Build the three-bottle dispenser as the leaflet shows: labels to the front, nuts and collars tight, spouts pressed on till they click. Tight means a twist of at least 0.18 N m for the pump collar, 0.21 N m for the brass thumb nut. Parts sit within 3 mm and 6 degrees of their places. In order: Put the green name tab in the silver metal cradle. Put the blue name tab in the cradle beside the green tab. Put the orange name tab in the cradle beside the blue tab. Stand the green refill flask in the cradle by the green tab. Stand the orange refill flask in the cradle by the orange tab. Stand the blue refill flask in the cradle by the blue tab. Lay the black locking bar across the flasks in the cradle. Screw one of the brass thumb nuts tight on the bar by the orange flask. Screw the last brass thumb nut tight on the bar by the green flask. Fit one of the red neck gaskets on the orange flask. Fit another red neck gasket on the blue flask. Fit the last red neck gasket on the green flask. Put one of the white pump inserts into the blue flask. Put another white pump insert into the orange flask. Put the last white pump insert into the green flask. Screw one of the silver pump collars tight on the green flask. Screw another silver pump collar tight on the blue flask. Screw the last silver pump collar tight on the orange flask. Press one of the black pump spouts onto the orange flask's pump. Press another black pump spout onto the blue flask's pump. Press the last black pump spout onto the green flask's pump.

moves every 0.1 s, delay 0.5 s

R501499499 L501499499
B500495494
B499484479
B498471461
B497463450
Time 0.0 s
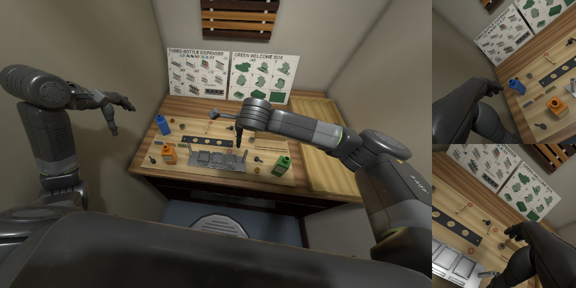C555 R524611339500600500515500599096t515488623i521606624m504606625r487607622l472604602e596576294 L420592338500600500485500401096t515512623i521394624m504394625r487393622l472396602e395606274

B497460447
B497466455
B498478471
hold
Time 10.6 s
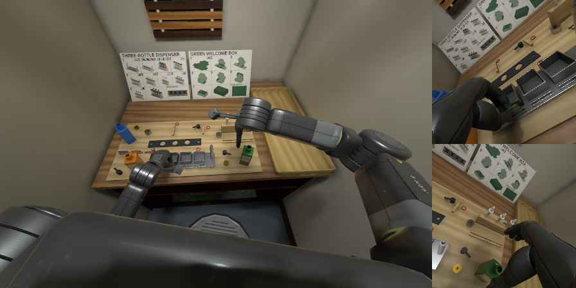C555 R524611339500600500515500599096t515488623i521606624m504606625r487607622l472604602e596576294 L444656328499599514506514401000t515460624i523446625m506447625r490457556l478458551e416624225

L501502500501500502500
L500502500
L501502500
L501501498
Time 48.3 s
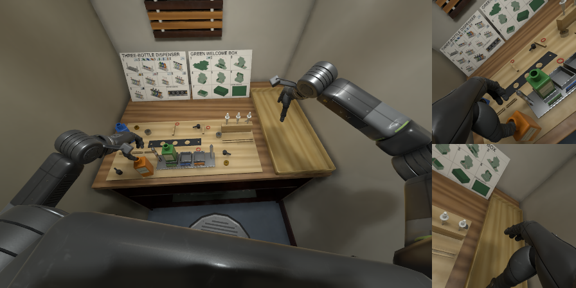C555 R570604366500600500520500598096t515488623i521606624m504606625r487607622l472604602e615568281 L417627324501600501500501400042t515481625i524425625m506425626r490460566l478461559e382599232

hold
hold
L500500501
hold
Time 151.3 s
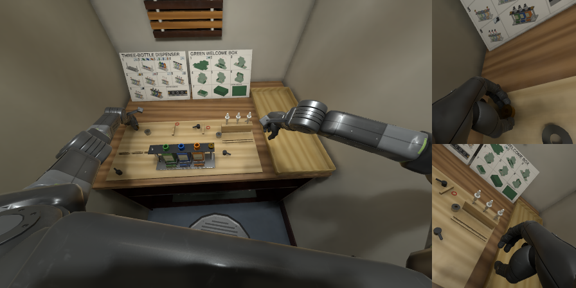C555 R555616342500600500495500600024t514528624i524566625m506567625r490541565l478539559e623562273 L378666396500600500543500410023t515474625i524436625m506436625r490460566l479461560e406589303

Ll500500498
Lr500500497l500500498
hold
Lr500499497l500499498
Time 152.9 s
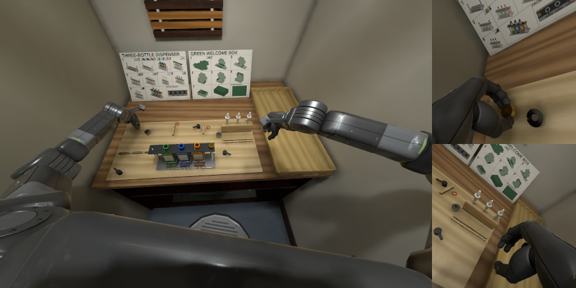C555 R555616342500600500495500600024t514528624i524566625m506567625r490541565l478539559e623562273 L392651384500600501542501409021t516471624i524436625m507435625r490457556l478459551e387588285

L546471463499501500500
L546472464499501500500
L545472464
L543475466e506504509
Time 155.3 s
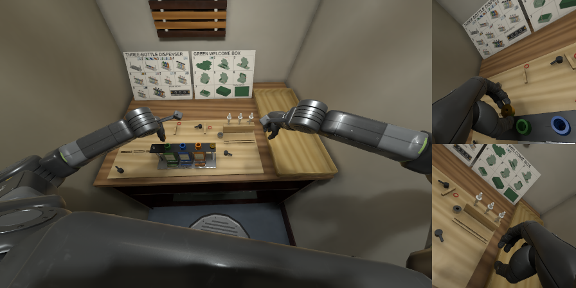C555 R555615342501600500495500600024t514528624i524566625m506567625r490541565l478539559e624562274 L442625346500600500539500408021t516471624i524436625m507435625r490457556l478459551e385587283

B504495515
hold
hold
hold
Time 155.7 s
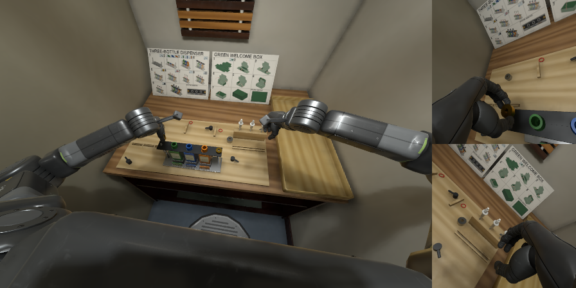C555 R554616342500600500494500600024t514528624i524566625m506567625r490541566l478539559e622562273 L441625345500600500539500408021t516471624i524436625m507435625r490457556l478459551e383587281

hold
hold
R501500500
L500499499
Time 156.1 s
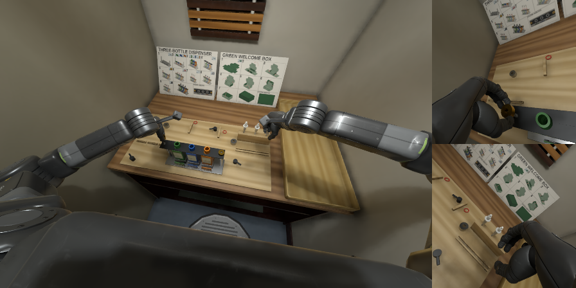C555 R555615341500600500494500600024t514528624i524566625m506567625r490541566l478539559e623562273 L441625345500600500539500408021t516471624i524436625m507435625r490457556l478459551e384587282

hold
hold
L499505499
L499511498
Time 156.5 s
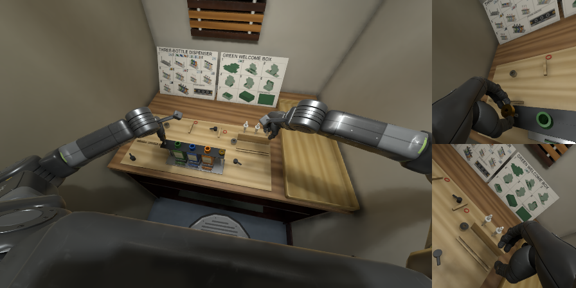C555 R555616342500600500495500600024t514528624i524566625m506567625r490541566l478539559e622562273 L441625345500600500539500408021t516471624i524436625m507435625r490457556l478459551e384587281

L498514498
L498512498
L499507498
hold
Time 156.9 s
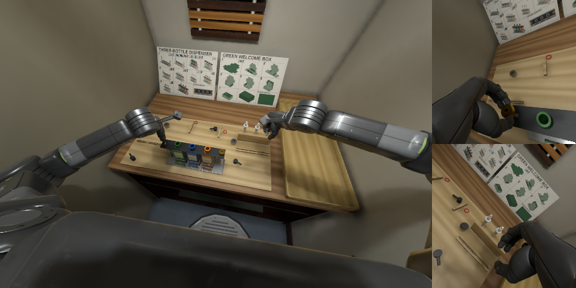C555 R555615342500600500495500600024t514528624i524566625m506567625r490541566l478539559e623562273 L441625345500600500539500408021t516471624i524436625m507435625r490457556l478459551e384587281

L500499499
hold
hold
L501499500
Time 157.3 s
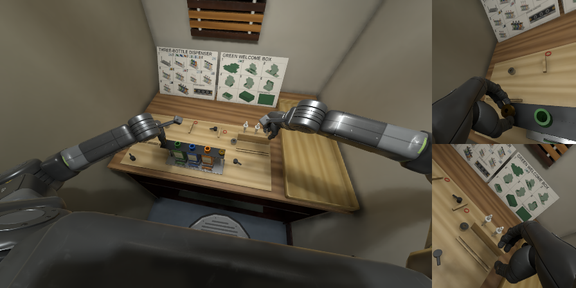C555 R555615342500600500494500600024t514528624i524566625m506567625r490541566l478539559e623562273 L441631345500600500539500408021t516471624i524436625m507435625r490457556l478459551e383588280

L501500500500500499500
L501501499
L500502499
L500502499
L501502499
L501502499
L500502499
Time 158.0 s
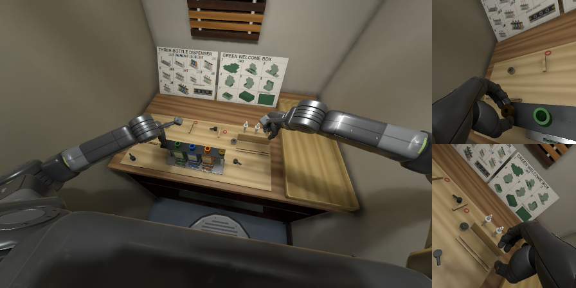C555 R555615342500600500495500600024t514528624i524566625m506567625r490541566l478539559e623562273 L441631345501600500539500408021t516471624i524436625m507435625r490457556l478459551e383588279

L500503499
L500499499
hold
hold
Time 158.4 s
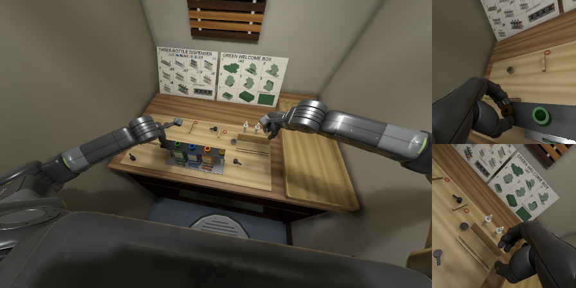C555 R555615342500600500495500600024t514528624i524566625m506567625r490541566l478539559e623562273 L441632345501600500539500408020t516471624i524436625m507435625r490457556l478459551e383589279

hold
hold
hold
L500496500
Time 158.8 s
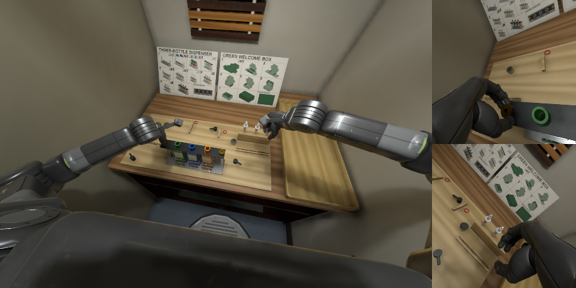C555 R555615342500600500495500600024t514528624i524566625m506567625r490541566l478539559e622562274 L441632345501600500539500408020t516471624i524436625m507435625r490457556l478459551e383589279

L500494500
hold
L501497499
hold
hold
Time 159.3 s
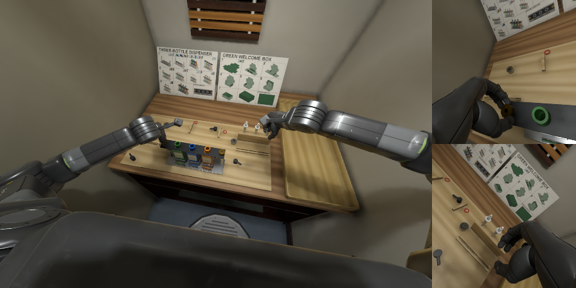C555 R555615342500600500495500600024t514528624i524566625m506567625r490541566l478539559e623562273 L441632345501600500539499408020t516471624i524436625m507435625r490457556l478459551e383589279

hold
hold
L501499500499500501500
L501500500498500502500
L501501499
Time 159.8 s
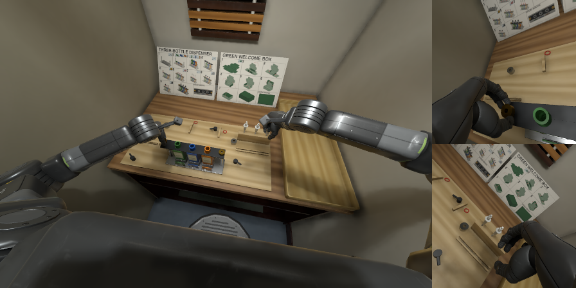C555 R555615342500600500495500600024t514528624i524566625m506567625r490541566l478539559e623562273 L441631345501600500539500408020t516471624i524436625m507435625r490457556l478459551e383588279

L500502499
L500503499
L500503499
L500502499
L500502499
hold
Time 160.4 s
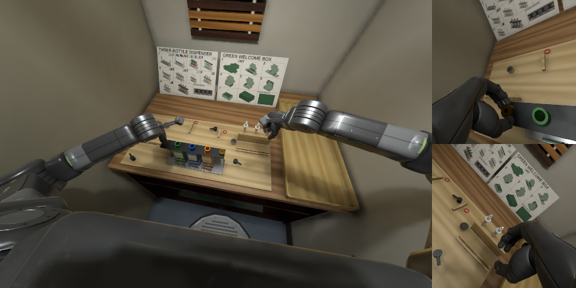C555 R555615342500600500495500600024t514528624i524566625m506567625r490541566l478539559e622562273 L441632345499600498539499408020t516471624i524436625m507435625r490457556l478459551e384589280

hold
Lt501491498i499506498m499506498
hold
hold
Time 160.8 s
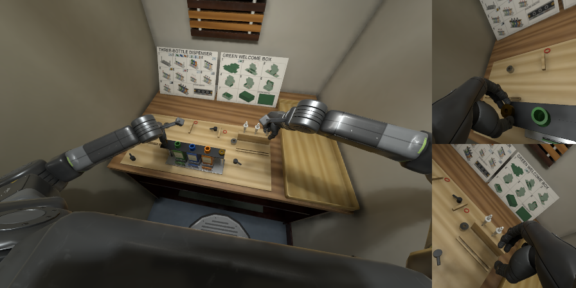C555 R555615342500600500495500600024t514528624i524566625m506567625r490541566l478539559e623562273 L441633345499600498540499408020t516471624i524436625m507435625r490457556l478459551e384590280

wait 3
Lt500494499i499504499m500504499
Lt500499500i500501500m500501500
L500500498t500501500i500499500m500499500
Lt500501500i500499500m500499500
Lt500502500i500498500m500498500
Lt500503500i500498500m500498500
Lt500504500i500496500m500496500
hold
Lt500502500i500499500m500498500r500501502l500501501
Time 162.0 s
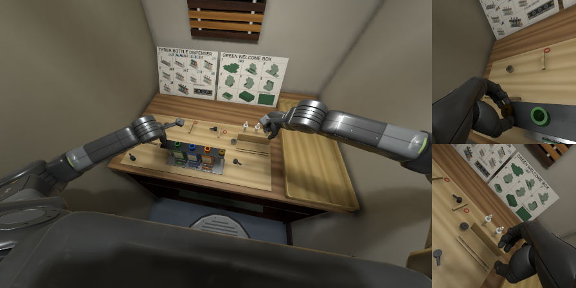C555 R555615342500600500495500600024t514528624i524566625m506567625r490541566l478539559e622562273 L441633345499600498539499408023t516472624i524434625m506434625r490457556l478459551e384590280

Lt500502500r500502504l500501504
Li499500500r501503505l500501503
Lr500501506l501501505
L502499500t499500500i500499500r500500504l501500503
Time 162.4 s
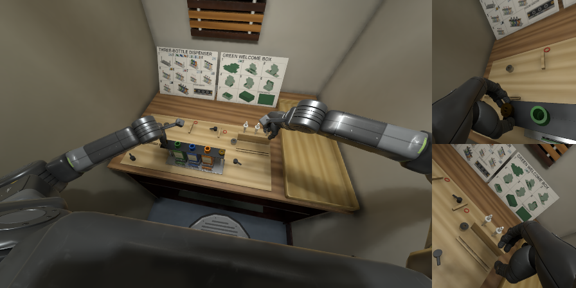C555 R555615342500600500495500600024t514528624i524566625m506567625r490541566l478539559e623562273 L441634345499600498539498408030t516475624i524431625m506430625r490457556l478459551e384590280

L507499502501499500500r500499503l500500503
L511499505502499499500r500500502l500500502
L508499510r500500502
L498499510
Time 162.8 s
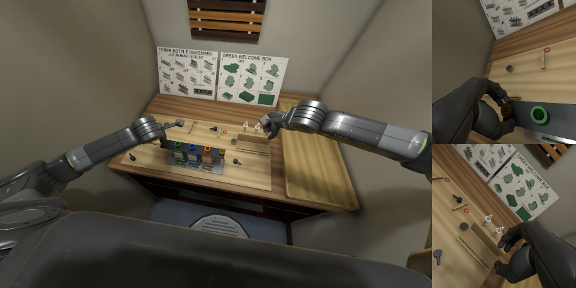C555 R555615342500600500495500600024t514528624i524566625m506567625r490541566l478539559e623562273 L441634345499600498539499408033t516477624i524430625m506429626r490459560l478460554e384590280

L479500499r500501501l501500501
L470499485
L481499476
L504499477l500501501
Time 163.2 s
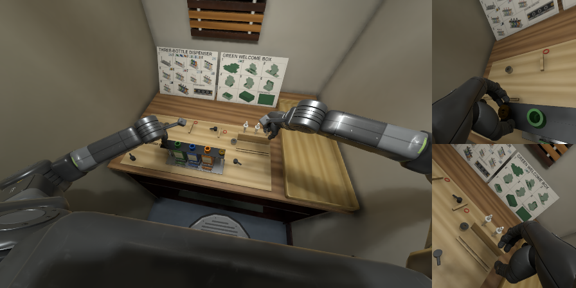C555 R555615342500600500495500600024t514528624i524566625m506567625r490541566l478539559e623562273 L444634346500600500540500408033t515477624i524429625m506429626r490459564l478460558e387592282

L527500493
L534499511
L523499522i500507499
L500499520i500506499m501504499
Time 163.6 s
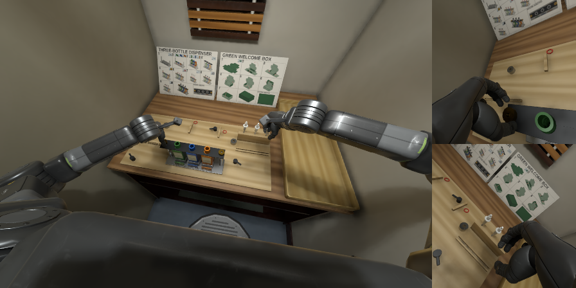C555 R555615342500600500494500600024t514528624i524566625m506567625r490541566l478539559e622562273 L436634345500600500540500409035t515478625i524429625m506429626r490460566l479460559e380587276

L475499505i500501500m501504499e482482490
L467499487m501501500
L480499476
L503499478
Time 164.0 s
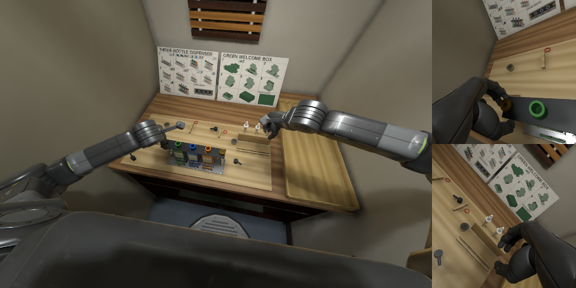C555 R555615342501600500495500600024t514528624i524566625m506567625r490541566l478539559e623562273 L445634344500600500541500409036t515477624i524427626m505424626r490460566l479461560e388593281

L527499494
L534499511
L523500522
L501499520i500505499m500504499
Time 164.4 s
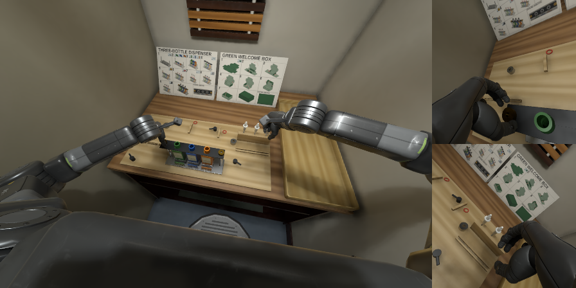C555 R555616342500600500494500600024t514528624i524566625m506567625r490541566l478539559e622562273 L436634345500600500541500409034t516478625i524430625m507430625r490460566l479461560e380587276

L475498505i500501500
L467498487
L480499475
L503500477
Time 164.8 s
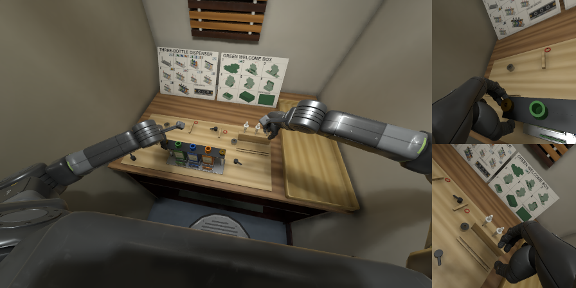C555 R555616342501600500495500600024t514528624i524566625m506567625r490541566l478539559e623562273 L445634344500600500541500409036t515477625i524428626m506425627r490460566l479461560e388593281

L527500494
L534499512e527521524
L524500523
L501499520i500505499
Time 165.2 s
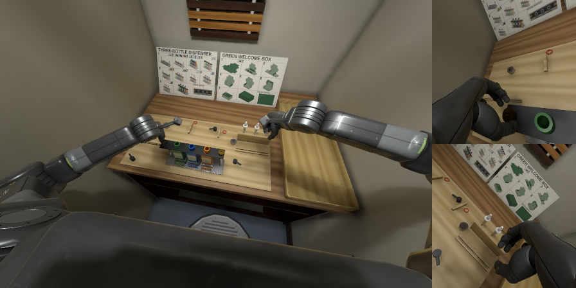C555 R555616342500600500494500600024t514528624i524566625m506567625r490541566l478539559e622562273 L436634345500600500541500409034t516479625i524430625m506429625r490460566l479461560e380587275

L475499504i500501500
L467498486
L480499475
L503499478
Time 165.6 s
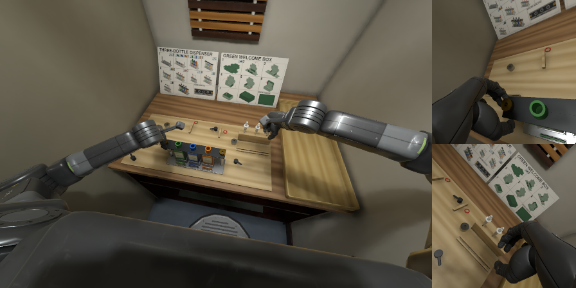C555 R555615342501600500495500600024t514528624i524566625m506567625r490541566l478539559e623562273 L445634344500600500541500409036t515477625i524428626m506425626r490460566l479461560e388593282

L527500494
L534499512
L524500523
L501499520i500506499e504498509
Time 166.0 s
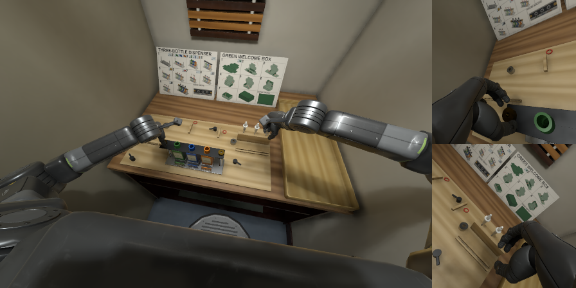C555 R555616342500600500494500600024t514528624i524566625m506567625r490541566l478539559e622562273 L436634345500600500541500409034t516478625i524430626m506429625r490460566l479461560e380587275

L475498504i500501500e482482491
L467498487
L480499476i500499500
L503500478
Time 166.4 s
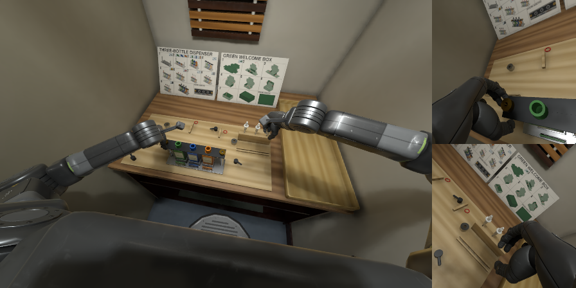C555 R555615342501600500495500600024t514528624i524566625m506567625r490541566l478539559e623562273 L445634344500600500541500409036t515477625i524428626m506425626r490460566l479461560e389594281

L527500494
L535499511
L524499522
L501499520i500505499
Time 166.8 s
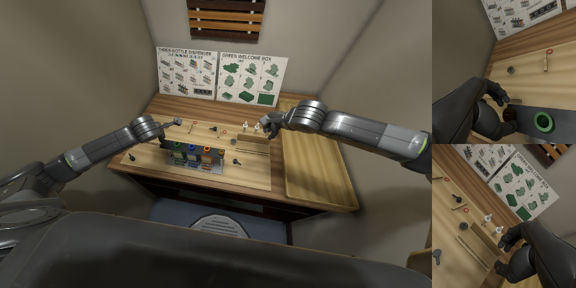C555 R555615342500600500494500600024t514528624i524566625m506567625r490541566l478539559e622562273 L436634345500600500541500409034t516478625i524430626m506429625r490460566l479461560e380587276

L475499505i500501500m500503499
L467499487
L480499475
L503499478
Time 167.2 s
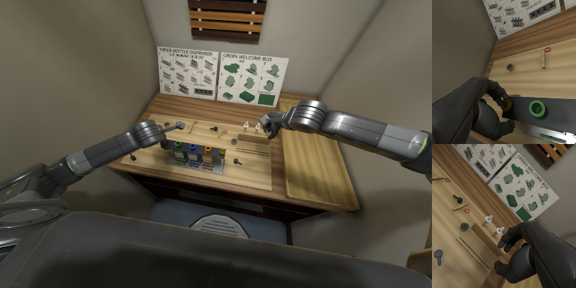C555 R555615342501600500495500600024t514528624i524566625m506567625r490541566l478539559e623562273 L445634344500600500541500409036t515477625i524427626m506425626r490460566l479461560e389593281

L527499494e516514513
L534499512
L524500523
L501500521i500506499
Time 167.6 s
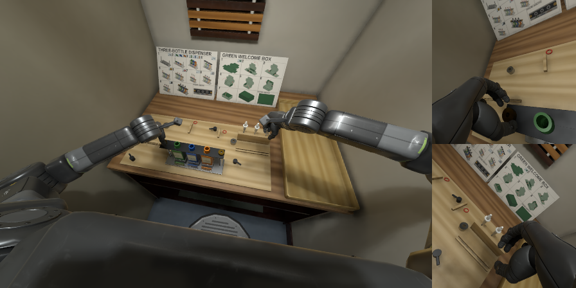C555 R555615342500600500494500600024t514528624i524566625m506567625r490541566l478539559e622562273 L436634345500600500541500409034t516478625i524429625m506429625r490460566l479461560e380588275

L475498504i500501500
L468498489
L487498487
L509499493
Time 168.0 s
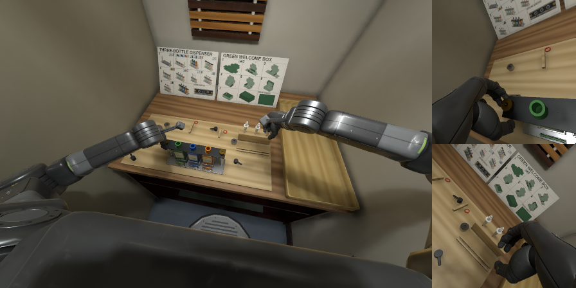C555 R555615342501600500494500600024t514528624i524566625m506567625r490541566l478539559e623562273 L445634344500600500541500409036t515477625i524427626m506425626r490460566l479461560e389593281

L515500498
L508499500
hold
hold
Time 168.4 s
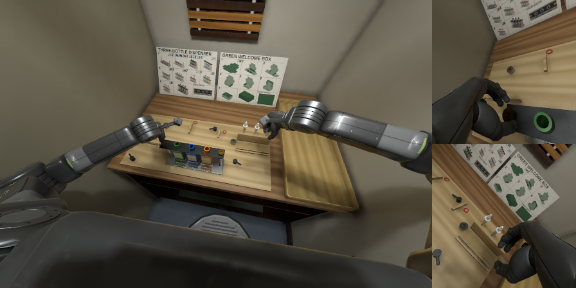C555 R555616342500600500494500600024t514528624i524566625m506567625r490541566l478539559e622562273 L436634345500600500540500409034t516479625i524429626m506429625r490460566l479461560e382589277

hold
hold
L506499502
L512499505
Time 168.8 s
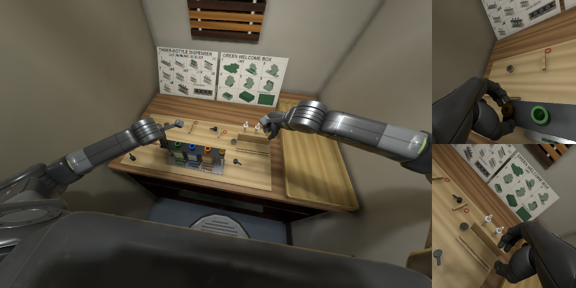C555 R555616342500600500495500600024t514528624i524566625m506567625r490541566l478539559e622562273 L441634345500600500540500409033t515477625i524429626m506429625r490460566l479461560e384591278

L511499510
L501499511
L483499502
L469499488
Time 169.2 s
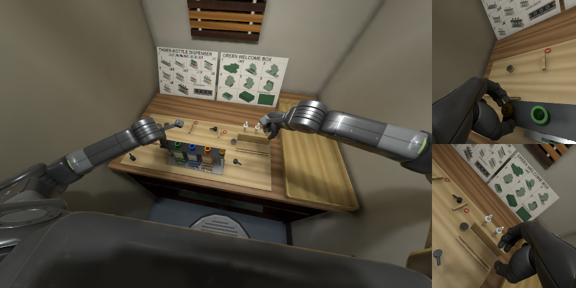C555 R555616342500600500495500600024t514528624i524566625m506567625r490541566l478539559e623562274 L441634345500600500540500408033t515477625i524429626m506429625r490460566l479461560e385591279

L478499476e476480480
L498499475
L523500490
L534500509
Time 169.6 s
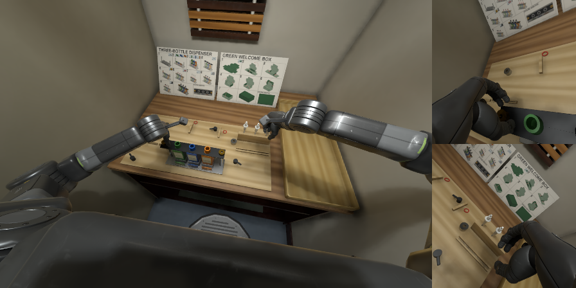C555 R555616342500600500495500600024t514528624i524566625m506567625r490541566l478539559e622562273 L443634348500600500540500408033t515477625i524429626m506429625r490460566l479461560e386592280

L527500521
L506499522i500507499
L480498508i500502499
L466498490i500500499
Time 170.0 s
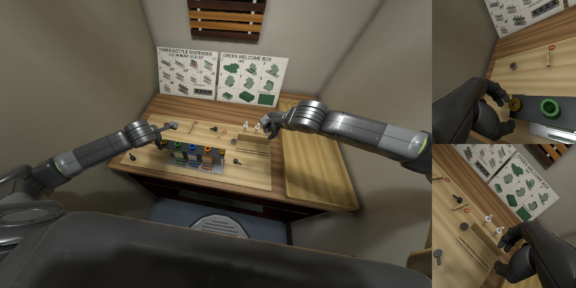C555 R555615342501600500495500600024t514528624i524566625m506567625r490541566l478539559e623562274 L438634341500600500541500409034t515477625i524427626m506429625r490460566l479461560e382589277

L477499477i500499500
L497499476
L524500490
L535500509e526521523
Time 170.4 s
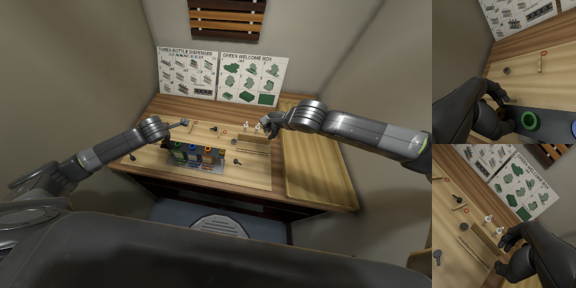C555 R555616342500600500495500600024t514528624i524566625m506567625r490541566l478539559e622562273 L443634348500600499540500408033t515477624i524430625m506429625r490460566l479461560e386592280

L527500521
L506499523i500507500
L480499508i500502500
L466498490
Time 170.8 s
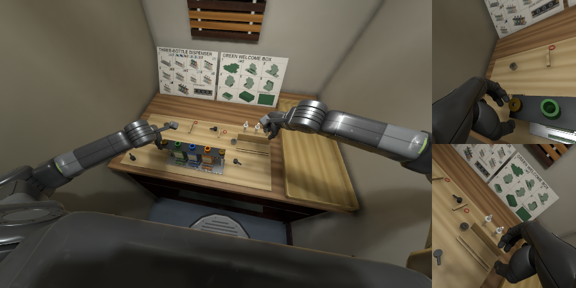C555 R555615342501600500495500600024t514528624i524566625m506567625r490541566l478539559e623562274 L438634341500600500541500409034t515477625i524427625m506429625r490460566l479461560e383590276

L477499476i500499500
L498499475i500499500
L523499490
L535499509
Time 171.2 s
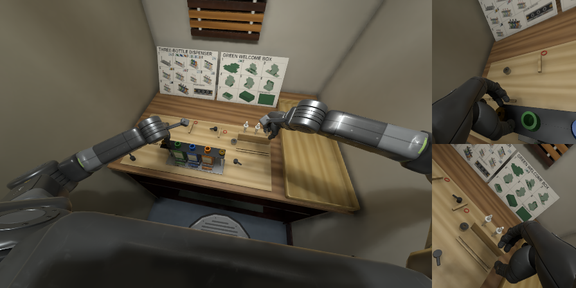C555 R555616342500600500495500600024t514528624i524566625m506567625r490541566l478539559e622562273 L443634348500600499540500408033t515477624i524430626m506429625r490460566l479461560e386592280

L528499522
L506499523i500508499
L479499508i500502500
L466498490e471475479
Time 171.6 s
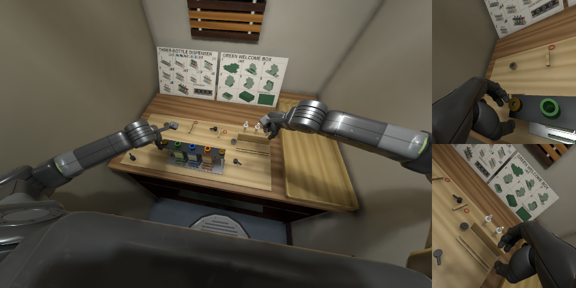C555 R555615342501600500495500600024t514528624i524566625m506567625r490541566l478539559e623562274 L438634341500600500541500409034t515477625i524427626m506429625r490460566l479461560e382589276

L477499476t499500500i500499500
L498499476t497497499
L523500491t500499500
L535499509
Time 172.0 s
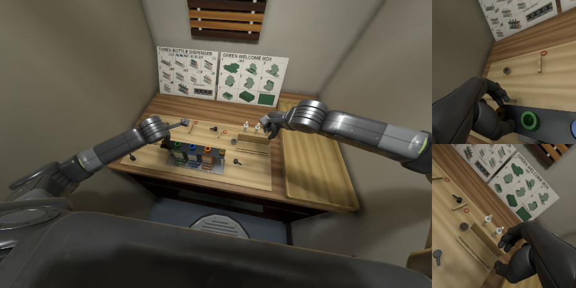C555 R555616342500600500495500600024t514528624i524566625m506567625r490541566l478539559e622562273 L443634348500600499540500409033t515477624i524430625m506429625r490460566l479461560e386592280

L527499521
L506499522i500507499
L479498508i500502500
L466498490i500500501
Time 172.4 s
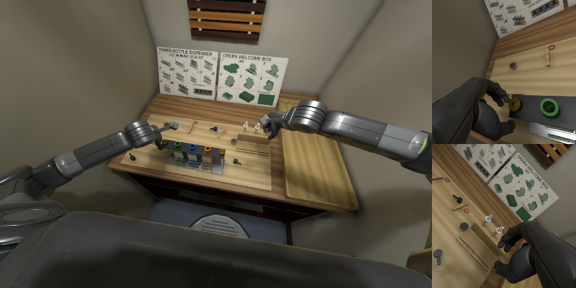C555 R555615342501600500495500600024t514528624i524566625m506567625r490541566l478539559e623562274 L438635341500600500541500409034t515477624i524427626m506429625r490460566l479461560e383590276

L477499476i500499500
L498499476t496497499
L523500490t499499499
L535499509e526521523
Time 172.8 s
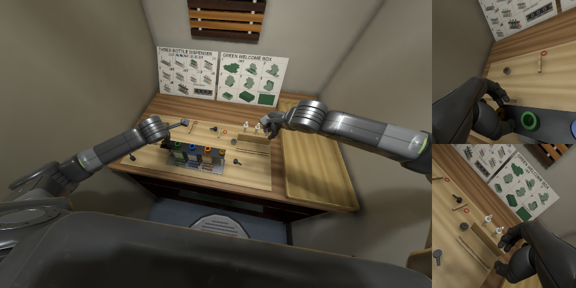C555 R555616342500600500495500600024t514528624i524566625m506567625r490541566l478539559e622562273 L443635348500600499540499409033t515477625i524430625m506429625r490460566l479461560e386592280

L527499521
L506499523i500508499
L479499508i500502500
L466498491
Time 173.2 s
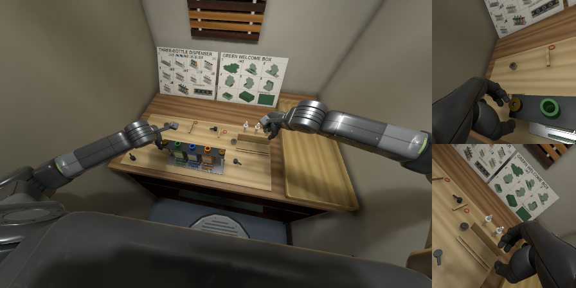C555 R555615342501600500495500600024t514528624i524566625m506567625r490541566l478539559e623562274 L438634341500600500541500409034t515477624i524427626m506429625r490460566l479461560e383590276

L477499476i500499500
L498499476t498497500
L524500490
L535499509
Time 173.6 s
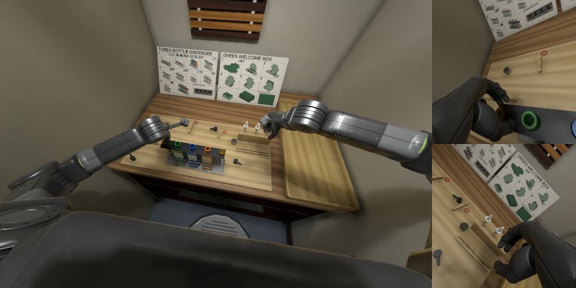C555 R555616342500600500495500600024t514528624i524566625m506567625r490541566l478539559e622562273 L443635348500600499540500409032t515477624i524430625m506429625r490460566l479461560e386592280

L527499521
L508498523i500508499
L481499509i500503500e486486494
L467499490i500501500e471475479
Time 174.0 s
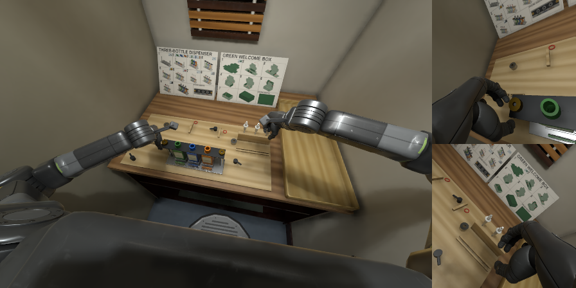C555 R555615342501600500495500600024t514528624i524566625m506567625r490541566l478539559e623562274 L438634341500600500541500409034t515477624i524427625m506429625r490460566l479461560e383590276

L476499477t499500500i500499500
L498498476t498497500
L523499490t500499500
L535499509
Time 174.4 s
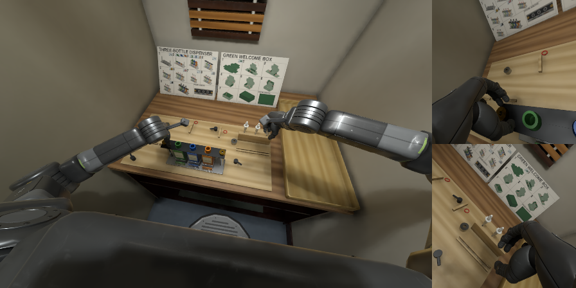C555 R555616342500600500495500600024t514528624i524566625m506567625r490541566l478539559e622562273 L443634348500600499540500409033t515477624i524430625m506429625r490460566l479461560e386593280

L528499521i501504500
L510499522i501509500m501501500
L499499515i500502500m501504499
hold
